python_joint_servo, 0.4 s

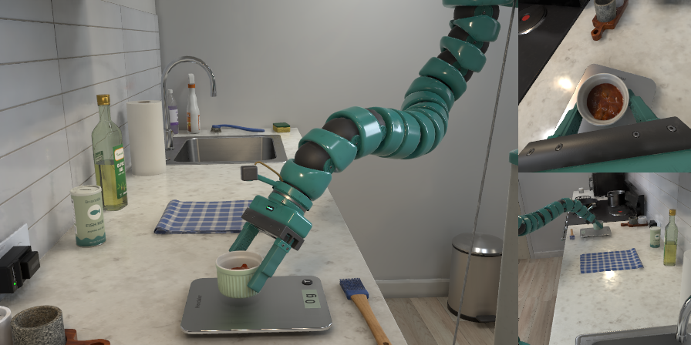R joints 48 13 -36 10 -57 -21 13, 843 -209 977, 65 -15 -74, -22 -97 0, 72. Torso joints 773. Camera 1352 334 1327, -69 -68 -25, -70 72 -2
arm.servo_j([0.836, 0.228, -0.621, 0.183, -1.002, -0.362, 0.219])
arm.gripper.move(0.072)
torso.move(0.773)

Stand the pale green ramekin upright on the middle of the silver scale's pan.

arm.servo_j([0.733, 0.217, -0.571, 0.211, -0.963, -0.359, 0.175])
arm.gripper.move(0.060)
